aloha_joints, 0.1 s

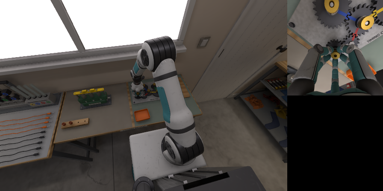R joints -11 42 104 0 33 -163, 572 106 52, 0 0 -100, -99 11 0, 26, tips 0 -20 147, 20 -7 147, 13 17 146, -12 17 147, -20 -7 146. Torso joints 772. Base. Head -12 56. Camera 12 173 854, 55 -12 -83, -21 -98 0
[-0.201, 0.742, 1.820, 0.007, 0.579, -2.840, 0.16, 0.000, -0.020, 0.147, 0.020, -0.007, 0.147, 0.013, 0.017, 0.146, -0.012, 0.017, 0.147, -0.020, -0.007, 0.146, 0.772, 0.000, 0.000, 0.000, -0.208, 0.978]

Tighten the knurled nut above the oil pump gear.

[-0.201, 0.743, 1.820, 0.006, 0.577, -2.577, 0.11, 0.000, -0.015, 0.147, 0.015, -0.005, 0.147, 0.010, 0.014, 0.146, -0.009, 0.013, 0.147, -0.016, -0.005, 0.146, 0.772, 0.000, 0.000, 0.000, -0.210, 0.978]
